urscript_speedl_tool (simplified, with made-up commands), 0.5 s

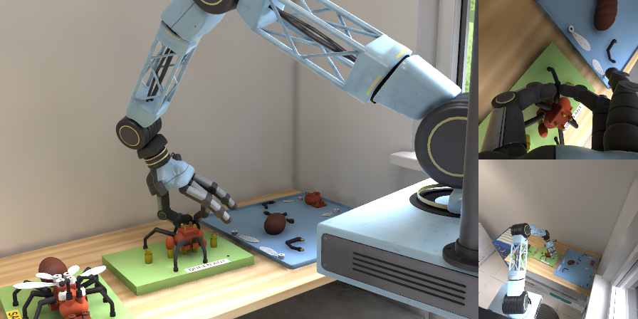R -120 499 1451, 43 89 15, 88 -38 -29, 3, tips 0 -15 157, 30 95 176, 0 12 160, -30 95 176. Camera 1361, 0 23 97, 100 2 0

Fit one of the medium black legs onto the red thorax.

speedl(in_tool([-0.005, -0.005, 0.016, 0.01, 0.03, 0.02]), a=5)
rq_move(255)
set_thumb([0.000, 0.007, -0.004])
set_index([0.000, 0.000, 0.000])
set_middle([0.000, -0.010, -0.007])
set_ring([0.000, 0.000, 0.000])
